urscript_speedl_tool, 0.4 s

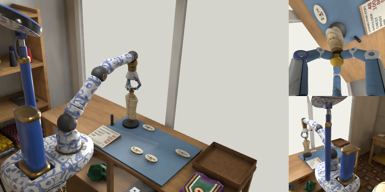R -55 805 1798, 0 100 0, -99 0 11, 23, tips 0 -19 131, 17 9 132, -17 10 132. Base. Camera 1960, 2 43 90, 100 -4 0

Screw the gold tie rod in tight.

speedl(in_tool([-0.002, 0.001, 0.000, 0.00, 0.00, 2.03]), a=5)
rq_move(241)
set_thumb([0.000, 0.000, 0.000])
set_index([0.000, 0.000, 0.000])
set_middle([0.000, 0.000, 0.000])
set_base([0.000, 0.000, 0.000])
